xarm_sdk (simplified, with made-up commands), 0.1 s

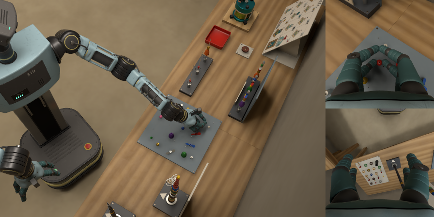R 500 -172 1131, 0 0 -100, 0 100 0, 112, tips 19 -66 131, 19 66 131, -19 66 131, -19 -66 131. L 628 549 818, 41 60 -69, 82 -57 0, 0, tips 19 6 131, 19 -8 131, -19 -14 131, -19 13 131. Base. Camera 966 -86 2239, -32 34 -88, 66 75 5
right.set_servo_cartesian([499.8, -172.4, 1131.4, -180.0, -0.1, -180.0])
right.set_gripper_position(850)
right.move_thumb(18.6, -65.8, 131.2)
right.move_index(18.6, 65.7, 131.2)
right.move_middle(-18.6, 65.7, 131.2)
right.move_ring(-18.6, -65.7, 131.2)
left.set_servo_cartesian([627.9, 548.7, 817.8, 179.9, -46.7, 55.6])
left.set_gripper_position(0)
left.move_thumb(18.6, 5.6, 130.9)
left.move_index(18.6, -8.1, 130.9)
left.move_middle(-18.6, -14.3, 131.1)
left.move_ring(-18.6, 12.8, 131.1)
base.move(0.0, 0.0, 0.0)

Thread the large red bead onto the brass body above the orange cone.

right.set_servo_cartesian([499.5, -172.4, 1131.6, -180.0, -0.1, -180.0])
left.set_servo_cartesian([626.0, 550.1, 845.5, 179.9, -46.8, 55.6])
left.move_thumb(18.6, -0.4, 127.9)
left.move_index(18.6, 1.0, 126.9)
left.move_middle(-18.6, -3.3, 127.1)
left.move_ring(-18.6, 1.8, 127.1)
